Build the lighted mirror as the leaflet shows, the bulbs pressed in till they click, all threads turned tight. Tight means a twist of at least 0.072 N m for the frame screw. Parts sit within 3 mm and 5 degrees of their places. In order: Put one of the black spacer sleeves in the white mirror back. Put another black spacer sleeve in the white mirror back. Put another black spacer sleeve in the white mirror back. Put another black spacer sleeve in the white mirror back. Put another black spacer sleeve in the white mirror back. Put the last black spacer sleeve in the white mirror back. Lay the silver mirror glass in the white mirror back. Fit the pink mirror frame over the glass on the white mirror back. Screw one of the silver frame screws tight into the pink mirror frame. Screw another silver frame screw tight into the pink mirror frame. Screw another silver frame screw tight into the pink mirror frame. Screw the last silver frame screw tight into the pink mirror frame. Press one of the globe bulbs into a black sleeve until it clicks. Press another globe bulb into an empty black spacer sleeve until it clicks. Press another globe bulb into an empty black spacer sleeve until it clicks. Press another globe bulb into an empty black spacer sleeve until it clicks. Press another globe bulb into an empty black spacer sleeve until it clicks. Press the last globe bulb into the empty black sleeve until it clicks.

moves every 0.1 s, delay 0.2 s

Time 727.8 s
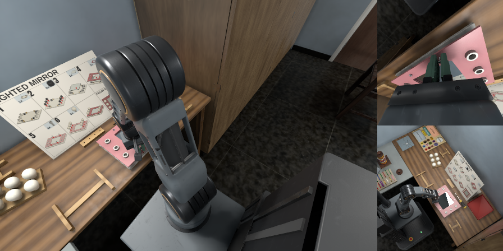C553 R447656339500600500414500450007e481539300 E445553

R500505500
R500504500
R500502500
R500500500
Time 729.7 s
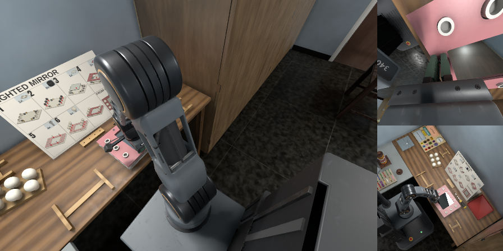C553 R447657339500600500437500577007e480539302 E445553

R500500500500562500500
R500500500500562500500
R500500500500561500500
R500500500500562500500
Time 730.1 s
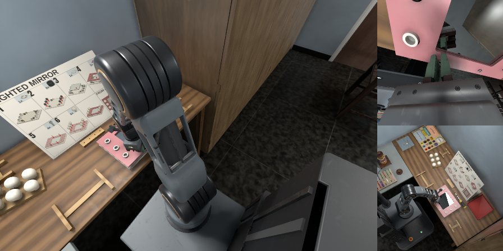C553 R447657339500600500520500598007e480539301 E445553

R500500500500562500500
R500500500500562499500
R500500500500561499500
R500500500501561500500
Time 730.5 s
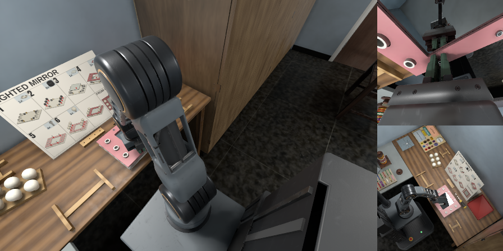C553 R447657339500600500589500547007e480539302 E445553

R500500500501562500500
R500500500500562500500
R500500500500562500500
R500500500500562500500
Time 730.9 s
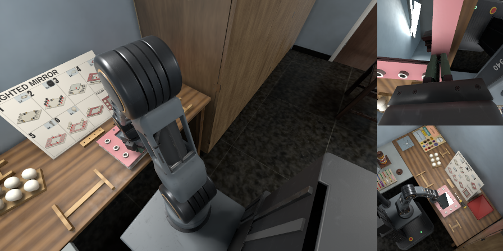C553 R447657339500600500592500461007e480539302 E445553

R500500500501562500500
R500500500501562500500
R500500500500561500500
R500500500500559500500
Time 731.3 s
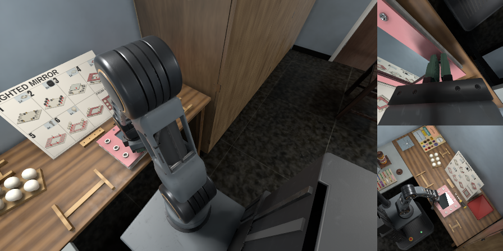C553 R447657339500600500528500404007e480539302 E445553

R500500500500551499500
R500500500500539499510
R500500500500522500507
hold
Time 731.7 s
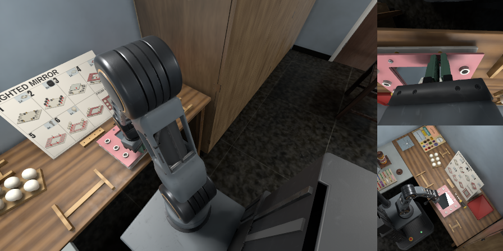C553 R447657339500600500453500412007e480539302 E445553

R500500500500501500500
hold
hold
R500500500500497500500
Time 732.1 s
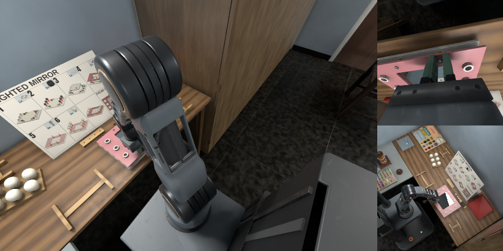C553 R447657339500600500442500419014e480539302 E445553

R500500500500483500500
R500499500500466500500
R500499500500451500500
R500499500500443500500
R500500500500439500500
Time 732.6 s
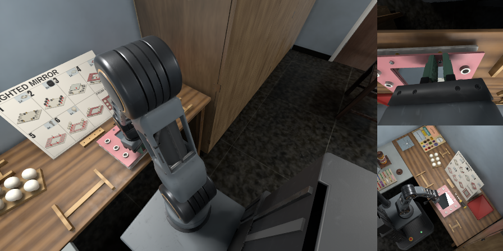C553 R447657339500600500463500407014e480539302 E445553

R500500500500438501500
R500500500499438501500
R500500500499438500500
R500500500500438500500
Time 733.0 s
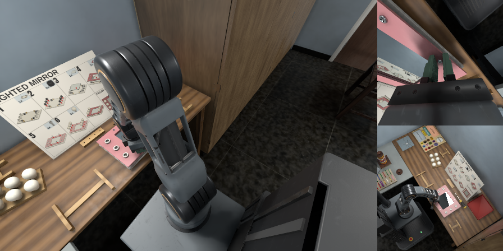C553 R447657339500600501545500411014e480539301 E445553

R500500500500439500500
R500500500500438500500
R499500500500438500500
R500500500499438500500
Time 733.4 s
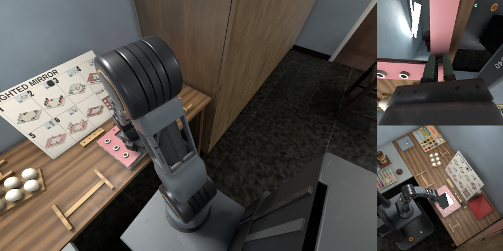C553 R447657339500600500598500479014e480539301 E445553

R500500500499438500500
R500500501500438501500
R500500500500437501500
R500500500500438500500
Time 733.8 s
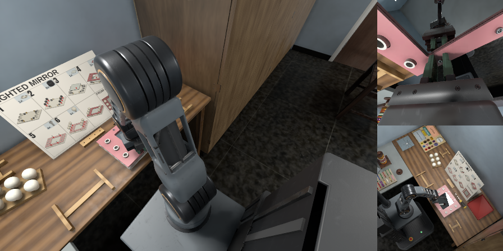C553 R447657339501600500578499562014e480539301 E445553

R500500500500438500500
R500500500500438500500
R500500500500438500500
R500500500500438500500
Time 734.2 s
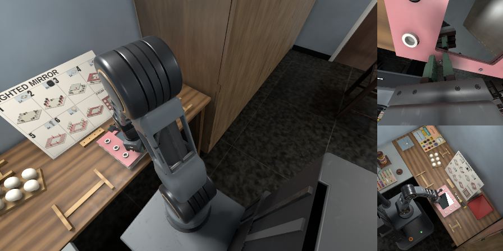C553 R447657339500600501501499600014e480539301 E445553

R500500500499438500500
R500500500499437500500
R500500500500438500500
R500500500500438501500
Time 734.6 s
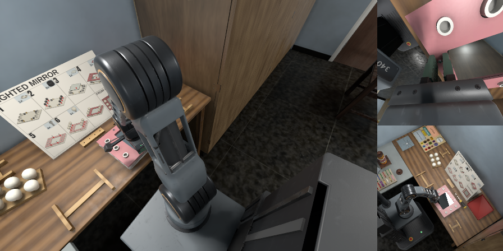C553 R447657339500600500423500563014e480539301 E445553

R500500500500440501485
R500500500500449500500
R500500500500461500500
R500499500500478500500
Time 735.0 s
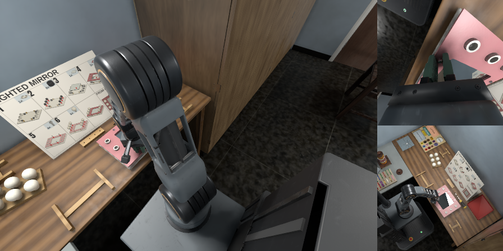C553 R447657339500600500402500481014e480539301 E445553

hold
hold
hold
hold
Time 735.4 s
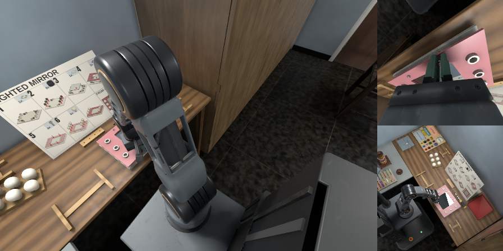C553 R447657339500600501416501446007e480539301 E445553

hold
hold
hold
hold
hold
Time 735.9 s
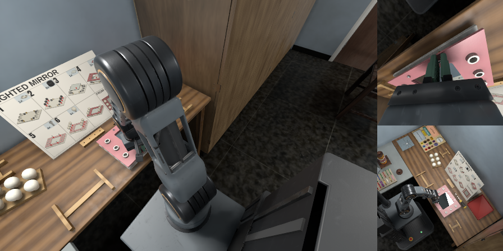C553 R447657339500600500415501447007e480539301 E445553

R499499500500517500500
R499499500500536500500
R499499500500550500500
R499499501501557500500
R499499501501561500500
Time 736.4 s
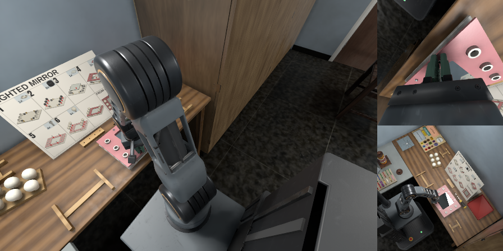C553 R447657339500600500403500477007e480539301 E445553

R500499501500562500500
R500499500500563500500
R500499500500563500500
R500499500500563499500
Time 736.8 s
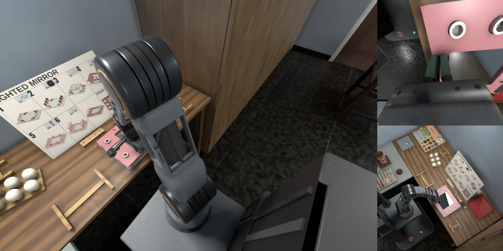C553 R447657339500600500419500559007e480539302 E445553

R500499500500562499500
R500499500500562499500
R500499500501562500500
R500499500501562500500
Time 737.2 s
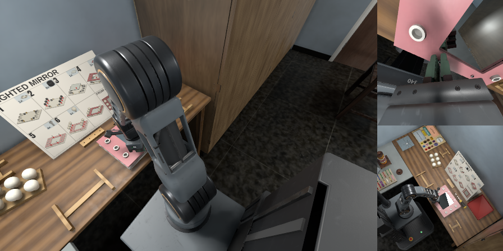C553 R447657339500600500496500600007e480539302 E445553

R500499500500563500500
R500499500500562500500
R500499500500562500500
R500499500500562500500
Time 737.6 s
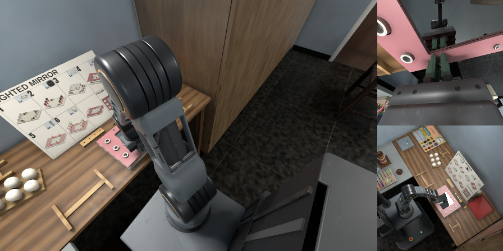C553 R447657339500600500575500566007e480539301 E445553

R500499499500562500500
R500499499500562500500
R499499499500562500500
R499499499500563499500
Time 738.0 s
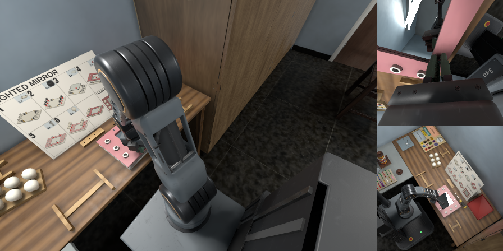C553 R447657339500600500599500483007e480539301 E445553

R499499500500562499500
R499499500501562500500
R499499500501562500500
R499499500501562500500
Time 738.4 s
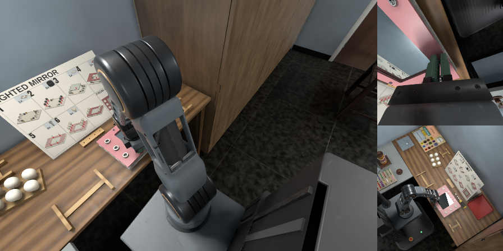C553 R447657339501600500549500413007e480539302 E445553

R499499500500560500500
R499499500500551500500
R499499500501538500510
R499499500501522500508
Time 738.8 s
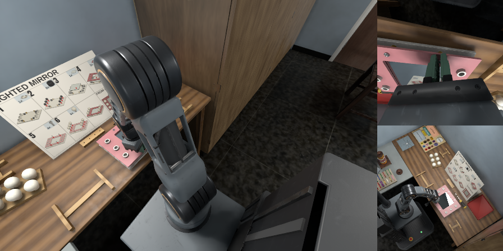C553 R447657339501600500465500406007e480539302 E445553

hold
hold
R500500500500496500500
R500500500500482500500
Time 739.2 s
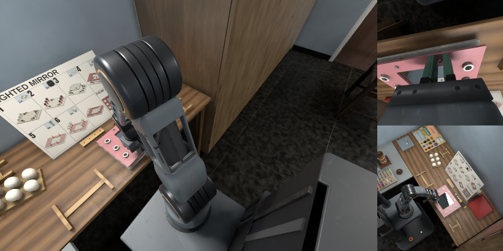C553 R447657339500600501441501419017e480539301 E445553

R500500500499466500500
R500500500499451500500
R500500500500443501500
R500500500500439501500
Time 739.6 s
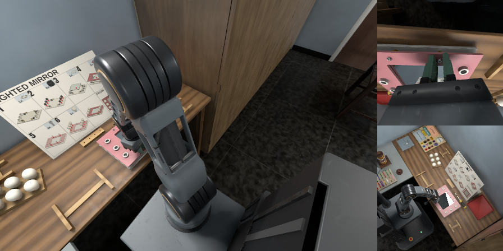C553 R446657339501600500471500404015e480539301 E445553

R500500500500438500500
R500500500500438500500
R500500500499438500500
R500500500499438500500
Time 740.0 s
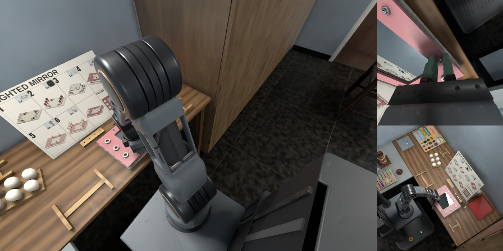C553 R446657339500600501554500416015e480539301 E445553

R500500500500438500500
R500500500500438500500
R500500500500438500500
R500500501499438500500
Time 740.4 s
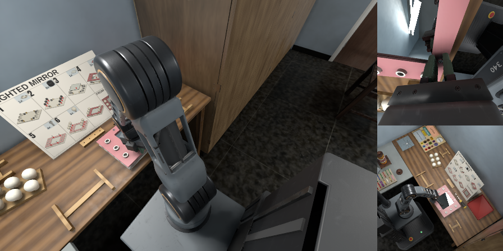C553 R447657339500600501599500490015e480539301 E445553

R500500500499437500500
R500500500500438500500
R500500500500438501500
R500500500499438500500
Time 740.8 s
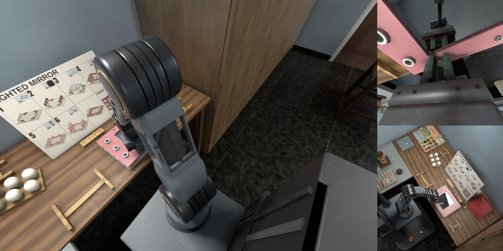C553 R446657339500600500570499571015e480539302 E445553

R500500500499438500500
R500500500500438500500
R501500500500438501500
R500500500500438500500
